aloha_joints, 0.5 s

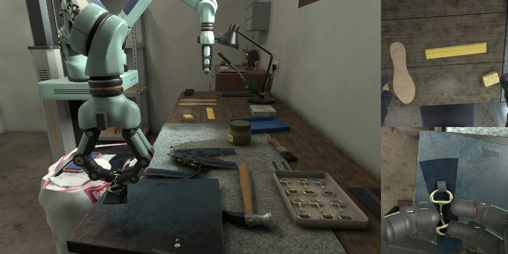R joints 55 59 -15 30 -22 85 -89, 437 -883 90, 1 -3 -100, 100 6 1, 11, tips 0 -18 158, 15 17 160, -15 15 160. L joints -32 47 -10 83 -32 69 103, 614 -10 228, 0 0 -100, 0 -100 0, 152, tips 0 92 177, 15 -91 178, -15 -91 178. Torso joints 443. Camera 621 -1330 357, -7 95 -32, 100 7 -1
[-0.557, 0.825, -0.173, 1.455, -0.556, 1.209, 1.798, 1.00, 0.000, 0.092, 0.177, 0.015, -0.091, 0.178, -0.015, -0.091, 0.178, 0.957, 1.032, -0.259, 0.525, -0.381, 1.492, -1.558, 0.07, 0.000, -0.018, 0.158, 0.015, 0.017, 0.160, -0.015, 0.015, 0.160, 0.443]

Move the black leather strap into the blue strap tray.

[-0.556, 0.825, -0.173, 1.455, -0.555, 1.209, 1.798, 1.00, 0.000, 0.092, 0.177, 0.015, -0.091, 0.178, -0.015, -0.091, 0.178, 0.816, 0.876, -0.286, 0.823, -0.351, 1.350, -1.303, 0.06, 0.000, -0.016, 0.158, 0.015, 0.016, 0.160, -0.015, 0.015, 0.160, 0.443]
